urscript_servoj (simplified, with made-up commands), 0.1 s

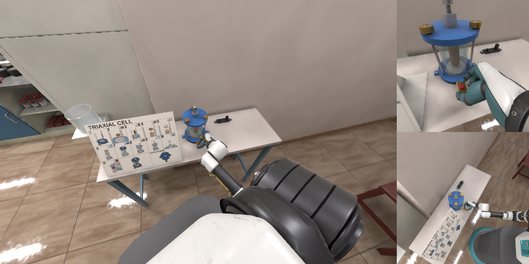R joints -15 15 110 -8 -49 80, 425 -319 56, 48 34 -81, 58 -82 0, 13, tips 15 27 124, 15 67 125, 6 44 74, -10 41 66, -21 39 60. Torso joints 416. Base. Head -35 50. Camera 55 -48 714, 52 -37 -77, -58 -81 0
servoj([-0.2636, 0.2619, 1.9186, -0.1378, -0.8469, 1.3956])
rq_move(220)
set_thumb([0.015, 0.027, 0.124])
set_index([0.015, 0.067, 0.125])
set_middle([0.006, 0.044, 0.074])
set_ring([-0.010, 0.041, 0.066])
set_little([-0.021, 0.039, 0.060])
set_torso([0.416])
set_base([0.000, 0.000, 0.0000])
set_head([-0.6182, 0.8687])

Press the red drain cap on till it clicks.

servoj([-0.2378, 0.2848, 1.8418, -0.1167, -0.7896, 1.4089])
rq_move(222)
set_thumb([0.015, 0.028, 0.124])
set_middle([0.006, 0.044, 0.073])
set_little([-0.021, 0.040, 0.059])
set_base([0.000, 0.000, 0.0003])
